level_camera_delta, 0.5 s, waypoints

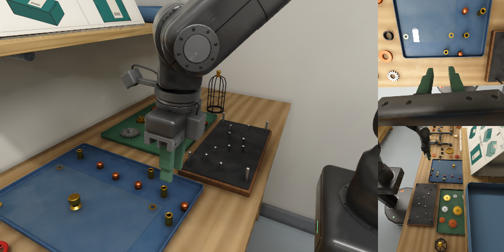R -21 262 350, -6 100 1, 39 1 92, 30. Camera 428, 2 45 89, 100 -4 0

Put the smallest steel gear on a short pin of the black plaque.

R458539672502496504500
